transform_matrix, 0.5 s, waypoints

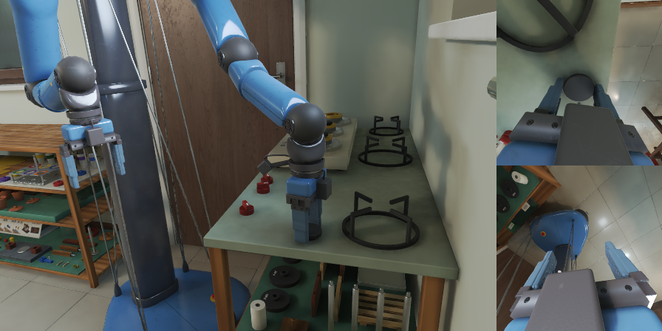R 215 -220 129, 0 0 -100, 0 -100 0, 94. L 603 48 16, 0 0 -100, 26 -96 0, 59. Base. Camera 1010 -464 384, -71 63 -32, 68 73 -7
right matrix: 1.000 0.000 0.000 0.215 0.000 -1.000 0.000 -0.220 0.000 0.000 -1.000 0.129; gripper: 0.094
left matrix: 0.964 0.265 0.002 0.603 0.265 -0.964 0.003 0.048 0.002 -0.003 -1.000 0.016; gripper: 0.059
base: 0.000 0.000 0.000

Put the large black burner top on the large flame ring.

left matrix: 0.964 0.265 0.001 0.603 0.265 -0.964 0.004 0.048 0.002 -0.003 -1.000 0.022; gripper: 0.045
